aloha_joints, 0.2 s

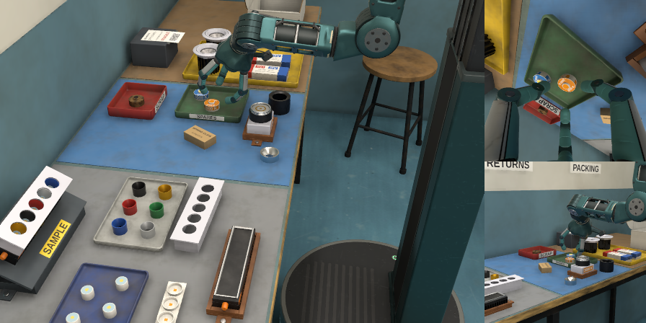R joints -1 -3 97 -48 -72 -79, 461 -89 63, 42 -9 -90, -6 99 -13, 57, tips 0 -37 153, 32 19 152, -32 18 153. Torso joints 788. Base. Camera 189 1126 736, 14 -80 -59, -99 -17 0
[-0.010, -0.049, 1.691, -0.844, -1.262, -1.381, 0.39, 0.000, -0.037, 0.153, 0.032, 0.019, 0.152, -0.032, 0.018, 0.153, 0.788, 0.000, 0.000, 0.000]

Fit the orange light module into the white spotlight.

[0.011, 0.064, 1.594, -0.780, -1.356, -1.512, 0.34, 0.000, -0.034, 0.153, 0.030, 0.018, 0.152, -0.029, 0.017, 0.153, 0.788, 0.000, 0.000, 0.000]
